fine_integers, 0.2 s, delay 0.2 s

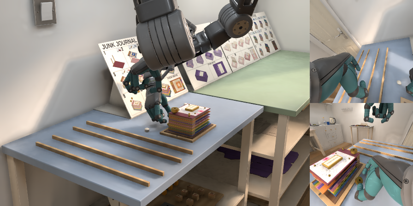R 224 -31 17, -45 -28 -85, -47 88 -4, 20, tips 16 23 107, 17 71 108, 7 43 74, -10 40 66. L 159 128 160, 1 0 -100, -50 -87 0, 21, tips 17 -21 106, 17 -72 108, 6 -44 74, -10 -40 66. Base. Camera -704 787 496, 74 -60 -32, -63 -78 0
22408,-3097,1732,6255,-25302,2252,1961,1645,2266,10664,1668,7114,10798,659,4339,7391,-981,4042,6571,15909,12773,16018,30357,-8053,112,2142,1674,-2149,10618,1677,-7205,10763,636,-4376,7427,-981,-4006,6557,0,0,0

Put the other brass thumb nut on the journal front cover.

21865,-3471,633,6228,-25226,2318,1979,1632,2288,10693,1680,7134,10808,657,4339,7400,-979,4042,6581,15903,12775,16018,30358,-8054,110,2157,1653,-2175,10695,1675,-7199,10767,636,-4392,7451,-979,-4006,6566,2,-15,1
